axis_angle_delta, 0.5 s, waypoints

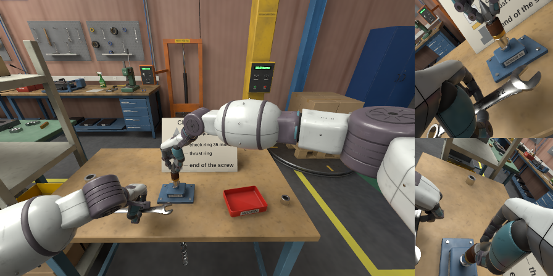R 746 232 162, 0 0 -100, 35 94 0, 6, tips 22 40 153, 24 77 154, 9 56 79. L 593 326 52, 1 6 -100, -98 -20 -2, 6, tips 24 -39 133, 26 -77 135, 9 -55 79. Base. Camera 215 13 594, 88 13 -47, 14 -99 0

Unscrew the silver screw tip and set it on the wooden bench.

right position: 0.0 0.1 0.1; rotation: 0.01 -0.01 1.00 40.4; gripper: 0.0; thumb: 0.5 2.1 -0.7; index: 0.2 -1.8 -0.6; middle: 0.0 0.0 0.0
left position: -0.1 0.0 0.1; gripper: 0.0; thumb: 0.1 -1.0 -0.5; index: 0.2 1.0 -0.4; middle: 0.0 0.0 0.0
base: 0.0 0.0 0.0
